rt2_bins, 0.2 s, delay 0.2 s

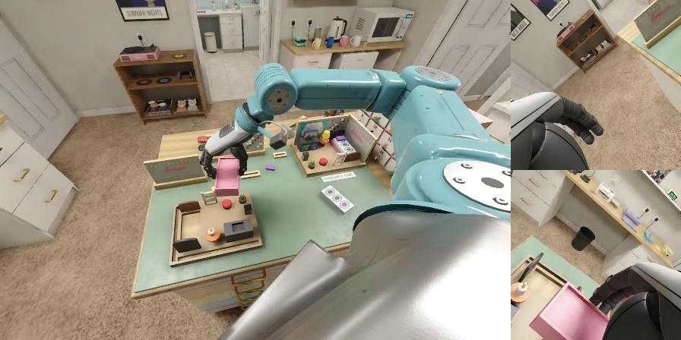R 399 -211 194, -1 0 -100, 64 77 0, 49, tips 15 15 124, 24 79 125, 6 79 125. L 418 299 196, 0 -1 -100, -94 35 -1, 60, tips 15 -9 125, 24 -84 125, 7 -84 125. Base. Head -42 47. Camera 123 -54 535, 50 -46 -73, -67 -74 0

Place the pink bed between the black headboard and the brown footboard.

0 134 160 111 128 128 138 165 128 128 128 128 128 128 128 128 128 128 128 128 128 128 128 97 128 128 128 128 128 128 128 128 128 128 128 128 128 128
